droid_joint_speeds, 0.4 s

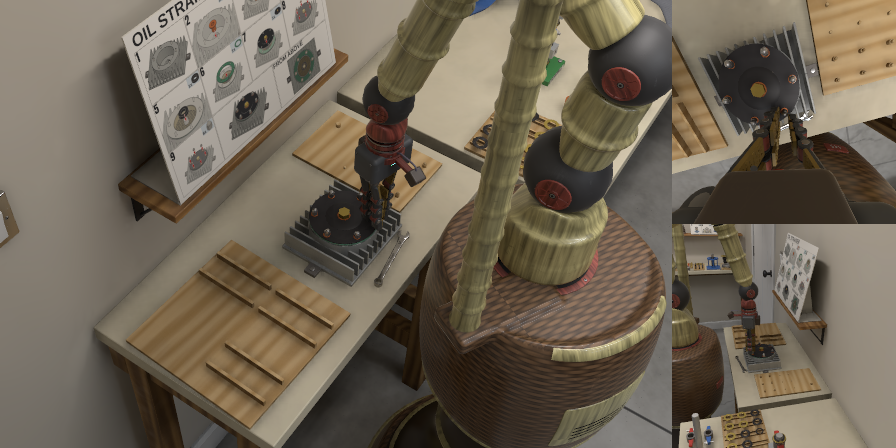R joints -32 -10 46 125 -2 18 21, 288 155 89, 1 -1 -100, 22 -98 1, 13. Torso joints 259. Camera -602 755 1329, 56 -32 -77, -47 -88 3

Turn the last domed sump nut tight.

[0.15, 0.13, -0.03, -0.17, 0.03, 0.07, -0.17, 0.90, 0.000]
